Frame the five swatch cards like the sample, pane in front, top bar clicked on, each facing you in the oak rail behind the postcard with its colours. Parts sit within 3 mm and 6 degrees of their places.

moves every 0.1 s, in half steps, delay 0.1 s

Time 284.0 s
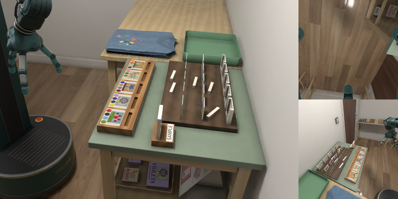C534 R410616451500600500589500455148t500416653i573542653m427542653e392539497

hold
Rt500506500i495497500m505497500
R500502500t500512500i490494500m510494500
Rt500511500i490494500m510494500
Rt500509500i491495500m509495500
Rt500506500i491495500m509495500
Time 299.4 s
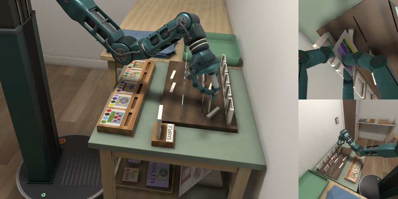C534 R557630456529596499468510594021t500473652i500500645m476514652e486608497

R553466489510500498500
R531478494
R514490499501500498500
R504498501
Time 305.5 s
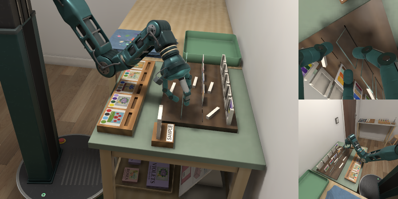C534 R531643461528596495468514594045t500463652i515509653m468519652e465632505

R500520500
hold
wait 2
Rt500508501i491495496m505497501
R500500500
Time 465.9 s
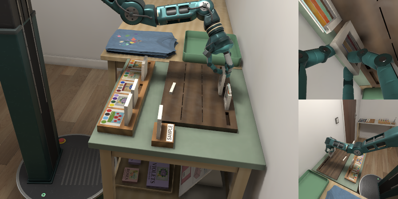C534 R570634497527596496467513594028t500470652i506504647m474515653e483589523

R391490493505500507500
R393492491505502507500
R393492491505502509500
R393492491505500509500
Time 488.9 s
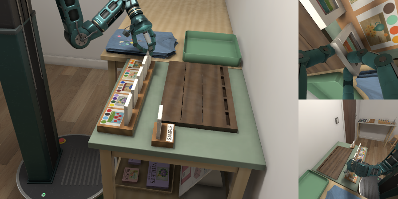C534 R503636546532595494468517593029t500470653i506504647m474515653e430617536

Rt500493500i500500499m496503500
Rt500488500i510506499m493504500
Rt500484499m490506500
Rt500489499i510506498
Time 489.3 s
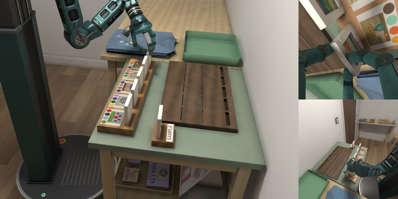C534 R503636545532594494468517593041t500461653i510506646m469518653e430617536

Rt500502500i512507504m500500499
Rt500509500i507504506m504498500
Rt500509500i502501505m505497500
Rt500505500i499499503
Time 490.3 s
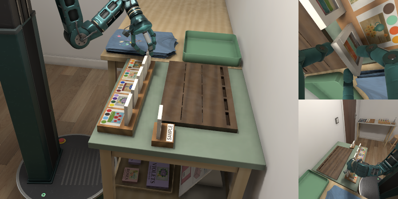C534 R503636545532594494468517593046t500465653i521512652m470517653e430617536

R500456500500500497500
R485446503500498484500
R462450508497494472500
R447458508495492465500
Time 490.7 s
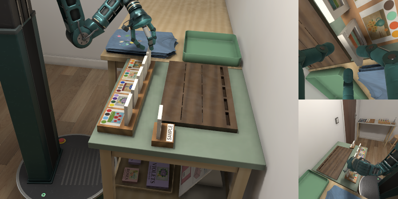C534 R502627546539592494468520593046t500465653i521512652m470517653e428617535

R444462508495492462500
R447464508497492463500
R452468507495494465500
R455470507497494466500
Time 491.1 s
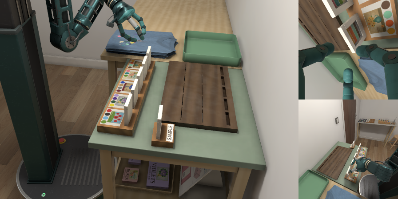C534 R491618548563578494470532590046t500465653i521512652m470517653e416617523

R461474506497494472500
R476482504498496483500
R492494501499498494500
hold
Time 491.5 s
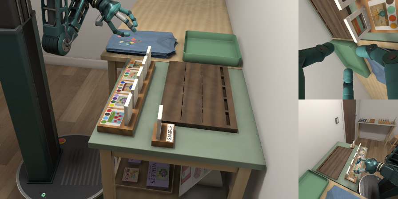C534 R484613549575565494473538588046t500465653i521512652m470517653e414616515

R502502501
hold
hold
Rt500475500i516509501m480511500
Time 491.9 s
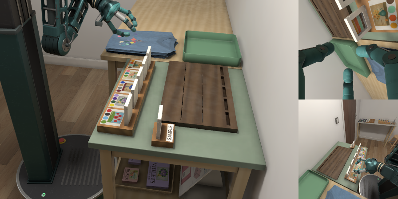C534 R484613549575566495473538588046t500465653i521512652m470517653e414616515

Rt500472501i524514504m476514501
Rt500478501i524514503m477513500
Rt500488501i524514500m485509500
Rt500491501i522513498m489506500
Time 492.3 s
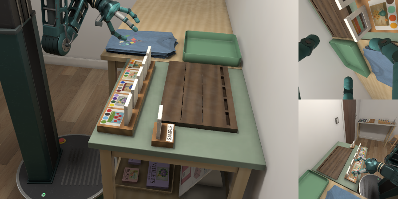C534 R484613549575566495473538588104t500437654i547527656m445532654e414616515

Rt500490500i518510498m491505500
Rt500490500i512507499m492505500
Rt500490499i510505498m492505499
Rt500491499i509505499m492505499
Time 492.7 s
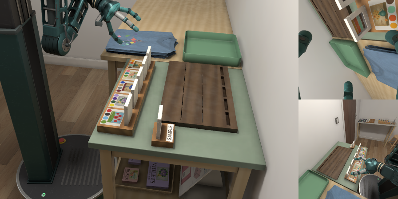C534 R484613549575566495473538588137t500424654i566538654m433538654e414616515

Rt500491498i507504499m494504499
Rt500495498
hold
Rt500499500
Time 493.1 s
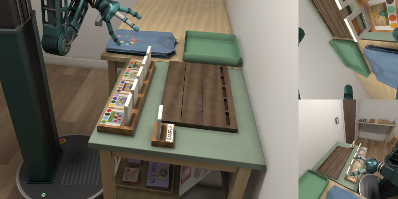C534 R484613549575566495473538588148t500416652i573542653m427542653e414616515

hold
hold
hold
hold
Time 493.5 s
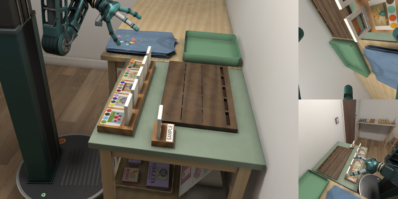C534 R484613549575566495473538588148t500415653i573542653m427542653e414616515

hold
hold
hold
hold
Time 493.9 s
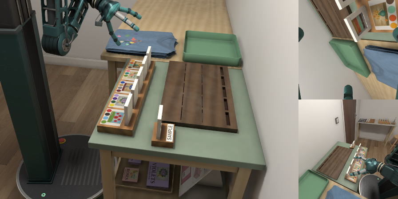C534 R484613549575566495473538588148t500415653i573542653m427542653e414616515

done
